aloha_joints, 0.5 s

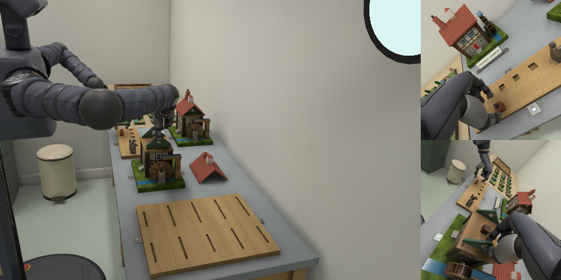R joints 105 62 -108 112 122 -48 -44, 465 -168 1027, 2 8 -100, 17 98 8, 0, tips 15 38 124, 16 56 125, 6 44 73, -10 41 65, -21 39 58. L joints 92 76 -118 139 31 -58 77, 404 254 914, 0 -1 -100, -100 10 0, 19, tips 15 -23 125, 15 -70 125, 6 -43 74, -10 -40 66, -22 -39 59. Torso joints 715. Base. Camera 163 -1264 1499, 39 84 -39, 92 -39 6
[1.598, 1.333, -2.067, 2.433, 0.546, -1.019, 1.346, 0.20, 0.015, -0.023, 0.125, 0.015, -0.070, 0.125, 0.006, -0.043, 0.074, -0.010, -0.040, 0.066, -0.022, -0.039, 0.059, 1.824, 1.075, -1.892, 1.949, 2.126, -0.842, -0.761, 0.00, 0.015, 0.038, 0.124, 0.016, 0.056, 0.125, 0.006, 0.044, 0.073, -0.010, 0.041, 0.065, -0.021, 0.039, 0.058, 0.715, 0.000, 0.000, 0.000]

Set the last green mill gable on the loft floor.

[1.598, 1.332, -2.067, 2.433, 0.546, -1.019, 1.346, 0.20, 0.015, -0.023, 0.125, 0.015, -0.070, 0.125, 0.006, -0.044, 0.074, -0.010, -0.040, 0.066, -0.021, -0.039, 0.059, 1.807, 1.073, -1.896, 1.947, 2.117, -0.829, -0.768, 0.00, 0.015, 0.039, 0.124, 0.016, 0.054, 0.125, 0.006, 0.044, 0.072, -0.010, 0.040, 0.065, -0.021, 0.039, 0.059, 0.715, 0.000, 0.000, 0.000]
